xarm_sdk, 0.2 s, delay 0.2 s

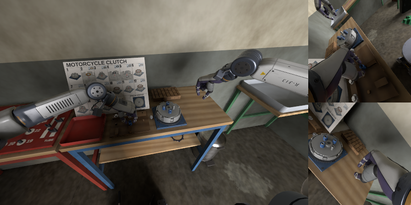R 525 -331 978, 0 0 -100, 94 34 0, 10, tips 15 29 124, 15 64 125, 6 44 74, -10 40 66, -21 39 60. L 506 46 873, 0 0 -100, 1 100 0, 13, tips 15 -27 125, 15 -67 126, 7 -43 74, -10 -40 66, -21 -39 60. Base. Camera 133 -15 1308, 75 -13 -65, -18 -98 0
right.set_servo_cartesian([524.7, -330.7, 978.2, -179.9, 0.1, 110.2])
right.set_gripper_position(85)
right.move_thumb(15.0, 28.9, 124.4)
right.move_index(15.2, 63.5, 125.0)
right.move_middle(6.2, 43.5, 74.1)
right.move_ring(-10.0, 40.2, 66.0)
right.move_little(-21.3, 39.2, 59.6)
left.set_servo_cartesian([506.0, 45.5, 872.8, -179.8, 0.2, 179.6])
left.set_gripper_position(115)
left.move_thumb(14.7, -27.0, 124.5)
left.move_index(15.3, -66.6, 125.8)
left.move_middle(6.6, -43.4, 74.1)
left.move_ring(-9.8, -39.8, 65.9)
left.move_little(-21.4, -39.0, 59.7)
base.move(0.0, 0.0, 0.0)

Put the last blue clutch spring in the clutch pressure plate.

right.set_servo_cartesian([525.0, -330.6, 977.9, -179.9, 0.1, 110.2])
right.set_gripper_position(83)
right.move_thumb(15.2, 28.9, 124.5)
right.move_index(14.8, 63.8, 125.0)
right.move_middle(6.4, 43.5, 73.8)
right.move_ring(-10.1, 40.2, 65.8)
right.move_little(-21.1, 39.2, 59.7)
left.set_servo_cartesian([502.6, 46.1, 872.9, -179.8, 0.2, 179.6])
left.set_gripper_position(113)
left.move_thumb(14.8, -27.1, 124.5)
left.move_index(15.2, -66.4, 125.8)
left.move_middle(6.6, -43.5, 74.3)
left.move_ring(-9.9, -39.8, 66.0)
left.move_little(-21.0, -39.0, 59.0)
